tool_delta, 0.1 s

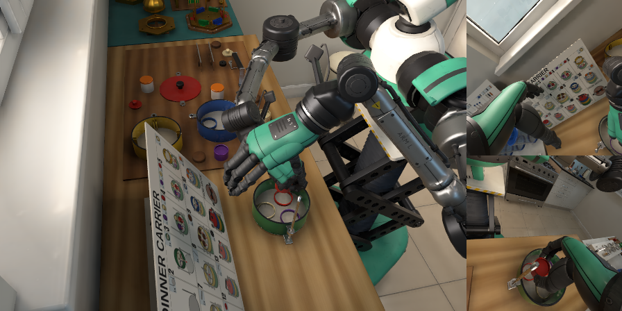R 141 707 563, 8 99 12, 87 -1 -49, 35, tips 16 20 125, 24 71 125, 6 71 125, -10 43 56, -22 42 51. L 64 487 402, 0 100 0, 98 0 19, 96, tips 15 12 123, 21 -106 124, 4 -106 125, -13 -107 122, -28 -104 102. Base. Camera 802, 2 74 67, 100 -2 0

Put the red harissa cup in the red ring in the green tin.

R501500501501501500485t501513498i499493498m500495498r500500500l501499500 L500500500 B500500500
